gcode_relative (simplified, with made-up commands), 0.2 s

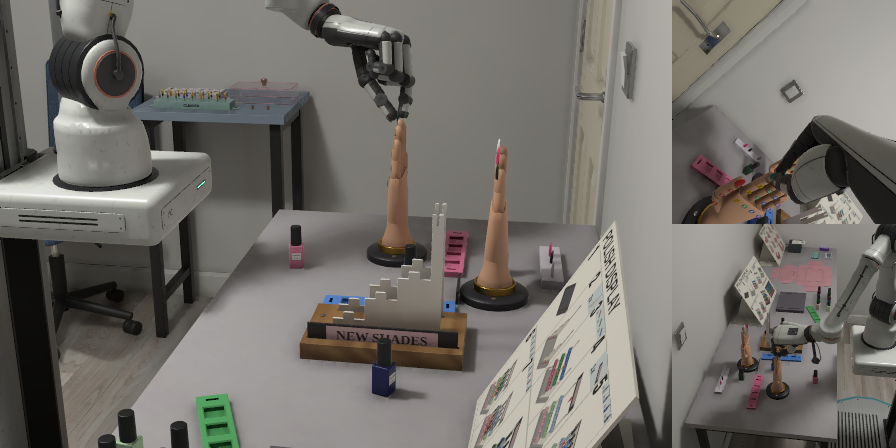R 511 248 268, 30 -34 -89, 94 -4 33, 0, tips 21 57 176, 23 77 178, 9 64 89, -14 60 80, -31 60 72. Base. Camera 693 -1384 627, -17 93 -33, 98 17 -1

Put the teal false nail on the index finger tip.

G91 G1 X0.2 Y-0.6 Z-2.7 A0.0 B0.0 C0.0 S0.1
